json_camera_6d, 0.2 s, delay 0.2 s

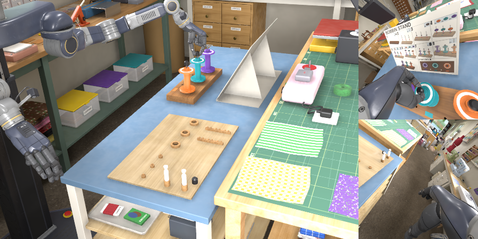R -369 130 1121, 5 87 48, 85 22 -48, 96, tips 15 -12 123, 21 106 124, 4 106 125, -13 107 122, -28 104 102. L 84 -303 1860, 2 95 32, -98 8 -20, 6, tips 15 -31 124, 16 -59 125, 6 -45 63, -10 -42 56, -22 -41 51. Base. Camera 808, -5 -87 -48
{"right": {"position": [-0.369, 0.130, 1.121], "rotation": [0.526, -0.433, 0.732, 0.849, 0.219, -0.480], "gripper": 0.096, "thumb": [0.015, -0.012, 0.123], "index": [0.021, 0.106, 0.124], "middle": [0.004, 0.106, 0.125], "ring": [-0.013, 0.107, 0.122], "little": [-0.028, 0.104, 0.102]}, "left": {"position": [0.084, -0.303, 1.860], "rotation": [0.216, 0.309, -0.926, -0.976, 0.083, -0.200], "gripper": 0.006, "thumb": [0.015, -0.031, 0.124], "index": [0.016, -0.059, 0.125], "middle": [0.006, -0.045, 0.063], "ring": [-0.010, -0.042, 0.056], "little": [-0.022, -0.041, 0.051]}, "base": [0.000, 0.000, 0.000]}

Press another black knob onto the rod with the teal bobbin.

{"right": {"position": [-0.369, 0.130, 1.121], "rotation": [0.526, -0.434, 0.731, 0.849, 0.218, -0.481], "gripper": 0.096, "thumb": [0.015, -0.012, 0.123], "index": [0.021, 0.106, 0.124], "middle": [0.004, 0.106, 0.125], "ring": [-0.013, 0.107, 0.122], "little": [-0.028, 0.104, 0.102]}, "left": {"position": [0.083, -0.307, 1.857], "rotation": [0.216, 0.308, -0.926, -0.976, 0.085, -0.199], "gripper": 0.000, "thumb": [0.017, -0.046, 0.120], "index": [0.018, -0.046, 0.121], "middle": [0.006, -0.045, 0.063], "ring": [-0.010, -0.042, 0.056], "little": [-0.021, -0.040, 0.052]}, "base": [0.000, 0.000, 0.000]}
